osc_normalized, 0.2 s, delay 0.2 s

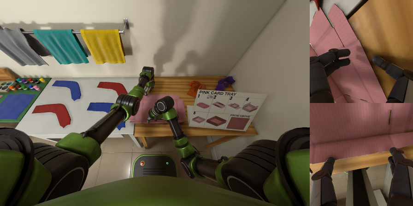R 394 -24 70, 0 -17 -99, 1 -99 17, 126, tips 0 -75 145, 12 74 147, -12 74 147. L 679 68 16, -38 25 -89, 74 -49 -45, 46, tips 0 32 129, 12 -31 131, -12 -31 130. Base. Head 0 57. Camera 103 0 769, 54 0 -84, 0 -100 0

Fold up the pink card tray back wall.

[-0.012, -0.001, -0.013, 0.000, 0.000, 0.000, -1.00, 0.000, 0.000, 0.000, 0.000, 0.000, 0.000, 0.000, 0.000, 0.000, 0.000, 0.000, 0.000, 0.000, 0.000, 0.000, 0.21, 0.000, 0.000, 0.000, 0.000, 0.000, 0.000, 0.000, 0.000, 0.000, 0.000, 0.000, 0.000, 0.000, 0.000]
